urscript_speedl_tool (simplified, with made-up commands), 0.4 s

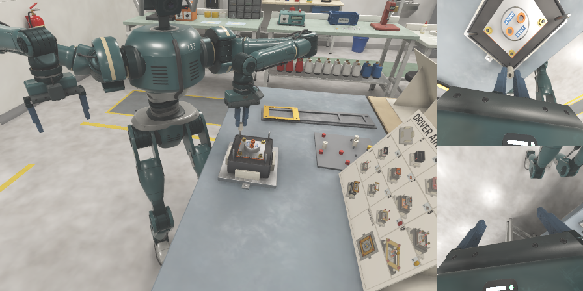R -424 369 671, 0 100 0, 79 0 62, 110. L 82 476 858, 0 100 -1, -95 0 -30, 15. Base. Camera 604, 0 56 83, 100 -1 0

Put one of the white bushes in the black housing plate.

right: speedl(in_tool([0.000, 0.000, 0.000, 0.00, 0.00, 0.00]), a=5)
right: rq_move(0)
left: speedl(in_tool([0.000, 0.000, 0.016, 0.00, 0.00, 0.00]), a=5)
left: rq_move(255)
set_base([0.000, 0.000, 0.000])
